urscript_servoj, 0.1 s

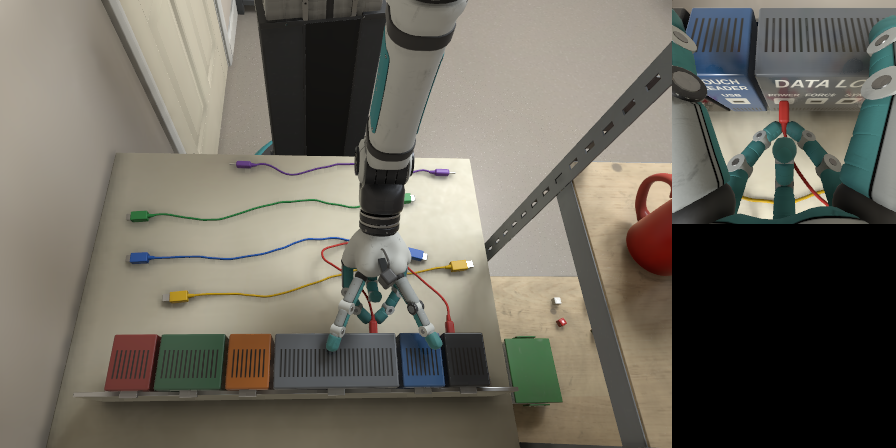R joints 2 64 114 9 -41 144, 619 -44 58, 68 -13 -73, -68 -47 -56, 87, tips 0 -125 123, 111 -36 129, 8 4 145, 13 -17 93, -7 -6 145. Torso joints 897. Base. Camera 768 -174 756, -41 13 -90, 19 98 6
servoj([0.0360, 1.1181, 1.9865, 0.1515, -0.7235, 2.5047])
rq_move(114)
set_thumb([0.000, -0.125, 0.123])
set_index([0.111, -0.036, 0.129])
set_middle([0.008, 0.004, 0.145])
set_ring([0.013, -0.017, 0.093])
set_little([-0.007, -0.006, 0.145])
set_torso([0.897])
set_base([0.000, 0.000, 0.0000])

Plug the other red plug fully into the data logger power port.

servoj([0.0367, 1.1183, 1.9752, 0.1516, -0.7250, 2.5044])
rq_move(107)
set_thumb([0.000, -0.124, 0.122])
set_index([0.111, -0.036, 0.130])
set_middle([0.013, 0.010, 0.146])
set_little([-0.013, -0.009, 0.146])
